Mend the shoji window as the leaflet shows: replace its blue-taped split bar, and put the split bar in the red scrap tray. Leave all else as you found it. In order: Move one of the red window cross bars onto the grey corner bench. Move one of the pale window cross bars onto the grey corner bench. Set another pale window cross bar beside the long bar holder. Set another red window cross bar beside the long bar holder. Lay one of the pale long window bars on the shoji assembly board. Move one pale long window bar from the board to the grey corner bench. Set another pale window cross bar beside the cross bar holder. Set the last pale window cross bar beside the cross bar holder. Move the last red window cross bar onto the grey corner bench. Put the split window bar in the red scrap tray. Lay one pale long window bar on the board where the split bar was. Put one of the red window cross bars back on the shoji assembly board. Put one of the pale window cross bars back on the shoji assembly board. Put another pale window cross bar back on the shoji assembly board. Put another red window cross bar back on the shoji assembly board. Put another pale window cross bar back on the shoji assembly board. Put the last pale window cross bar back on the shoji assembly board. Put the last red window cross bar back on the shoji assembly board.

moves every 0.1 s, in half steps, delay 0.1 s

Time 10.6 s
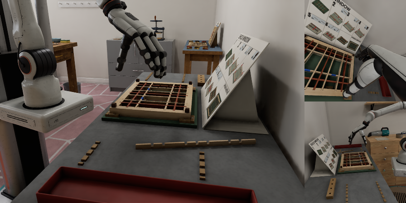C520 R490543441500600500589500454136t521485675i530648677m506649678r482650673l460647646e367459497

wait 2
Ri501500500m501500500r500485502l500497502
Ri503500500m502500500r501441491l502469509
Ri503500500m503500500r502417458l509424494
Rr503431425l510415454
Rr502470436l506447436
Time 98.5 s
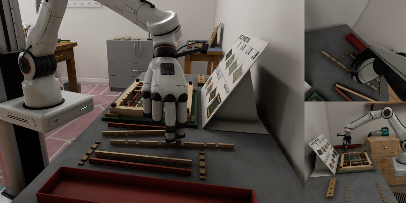C520 R514570386500600499499499400014t522549676i534584678m509584678r486558593l469556583e423472466

R493454578500502500500t500500501m500499500r500499501
R492474596499506502500t500501500m500499500
R493494605499506502500t500507498i499497499m500496499r500500498l500500498
R492502606499506502500t500502500i500498500m500498500r499500500l500499500
R491500608500508500500t500504499i500499500m500499499r500500499l500500499
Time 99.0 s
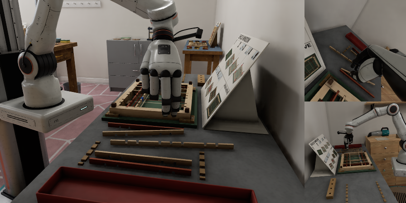C520 R513564408500600498495498400006t522554676i533582677m509581677r486557593l470556584e418467475

R490500605502508501500t500497501i501502501m500501501r500500501l500500501
R490500605501508503500i500499501
R491502608501508503500
R490500605501508503500
R489500607502506501500
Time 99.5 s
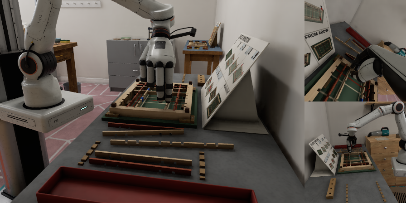C520 R511564436500600496488496401008t522552676i533581679m509581678r486557594l469555584e414465485

R489500607502506501500
R490502605501506503500
R492502604501504503500
R492504599502502501500
R491508586503502499500
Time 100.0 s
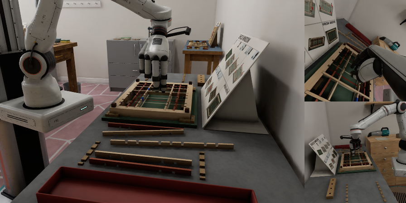C520 R508564465499600494483494402007t522552677i533581678m509581678r486557594l469555584e413464492

R495516557
R496518531
R498510510
hold
R498498499502500501500
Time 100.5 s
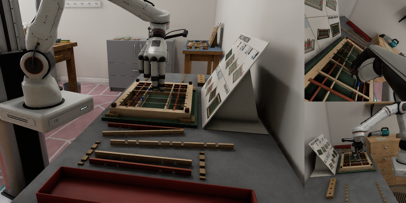C520 R507567476499600495482494402008t522552677i533581678m509581678r486557594l469555584e415465496

hold
hold
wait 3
R497500498
hold
hold
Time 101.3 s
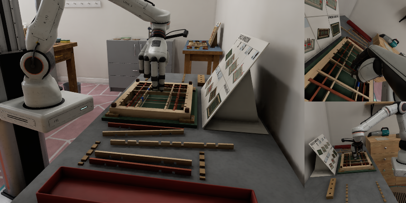C520 R507568476499600495482495402008t522552677i533581678m509581678r486557594l469555584e415465496

hold
R498508499
R496518499
R496520499
R497514501t500503500i500496500m500496500
R498508499t500505500i500494500m500494500
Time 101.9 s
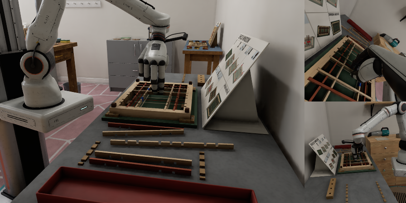C520 R507571476499600495482495402006t522552677i533580679m509580678r486557594l469555584e416466496

Ri500493499m500494499
Rt500503499i500497499m500498499
Rt501510496i499495497m499496497r500501497l501500498
R500492500t502516494i498492496m499493496r500500496l501501496
R501486498t502518494i498491496m499492496r500500496
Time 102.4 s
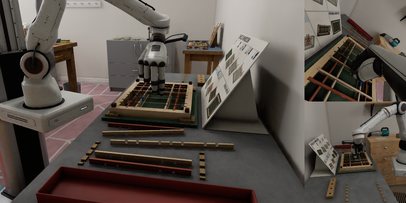C520 R507572476499600495482495402001t522555676i534577678m509578678r486557592l470555583e416466496

R498486499r500500496l501501496
R494488501t502516494r500500496l501501497
R496484499r500501496l501501497
R498478499i497490497r500501496l500501497
R498470499
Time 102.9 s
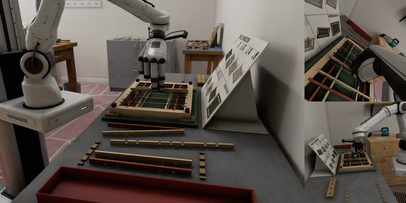C520 R507568476499600495482495402001t522555676i534577678m509577678r486558586l470557577e415465496

R498466499r499501496l500501497
R498476499
Rr499501497l500501497
hold
Rr500502498
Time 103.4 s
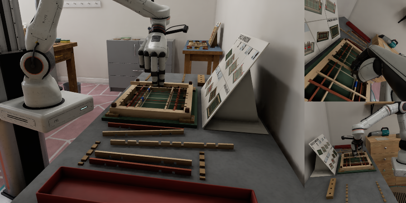C520 R507563476499600495482495402001t521555676i533577678m509577678r486559581l469559573e413464496

R497498501
R501492513
R504486532
R509488560
R514496582501500498500
R518500597
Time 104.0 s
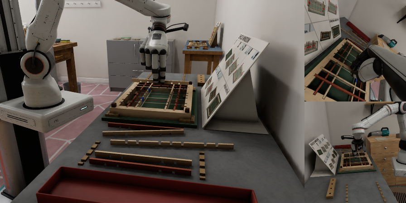C520 R509561483499600495482495402001t521555676i533577678m509577678r486560580l469559572e415465498

R518500605
R517500602503500499500
R518500605
R517500602
R518500605504500501500
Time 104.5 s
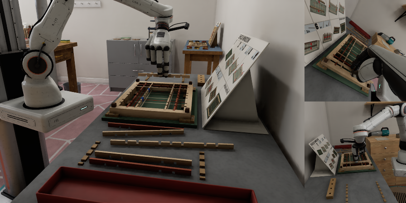C520 R514561511500600495482495402001t521555676i533577678m509577678r486560580l469559572e423471508

R518502600
R518506600
R516528589504500498500
R514550578
R509564547
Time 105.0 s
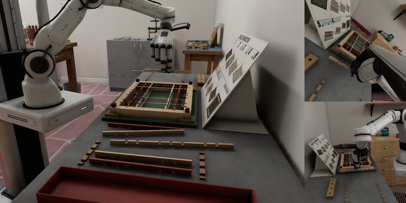C520 R519566540499600496481496402001t521555676i533577678m509577678r486560580l469559572e435485524

R504562519
R501544503
R499524497t501512496i499493497m500494497
R498510496t500504499i500498499m500498499
R499504497t500499500i500501500m500501500
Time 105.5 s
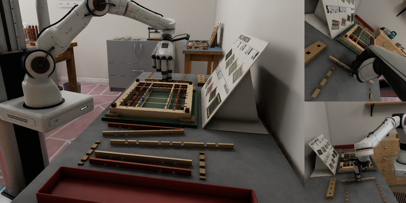C520 R520578545500600497481497402001t521555676i534577678m509577678r486560580l469559572e437488526

Rt500499500i499501500m500501500
Rt500499500i499502500m500502500
Rt500498500i500502500m500502500
Rt500497500i500503500m500503500
hold
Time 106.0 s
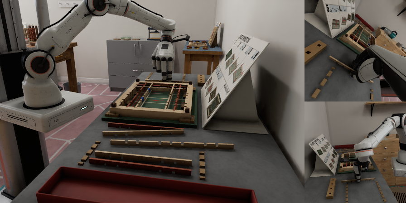C520 R520579545500600497481497402006t521552676i533580678m509580678r486560580l469559572e437488526

Ri500501500
R497492498
R497484498
R498470499t500501500i500502500r500500504l500498504
R498456499t500500501i501500500m500499500r500497513l501496511
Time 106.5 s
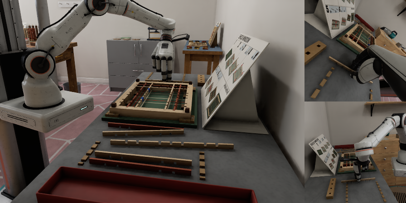C520 R520577545500600497481497402010t521550676i533581678m509582678r486560580l469559572e437488526

R495446479t501501500i500498499r500497513l501497511
R488446450t501505499i500496499m500497499r500499506l501499505
R484458421t500501500i499500500m499500500r500500503l500500502
R480478406499500502500i500501500m500501500
R480494396m500501500
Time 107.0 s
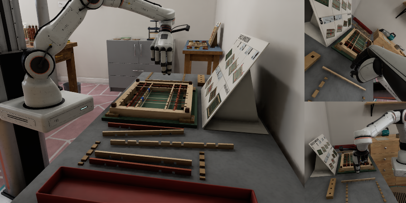C520 R518565533500600498482498402006t522553676i533580678m509580678r486557593l469555583e430478517

R478498395497500501500l501500501
R479498398
R477498396494500501500
R479500400
R480502403
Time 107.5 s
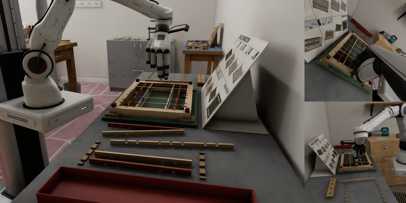C520 R513564508500600497482497402008t521551677i533581678m509581678r486557594l470555585e422470507

R484508425
R490514452
R494514477
R497506491
hold
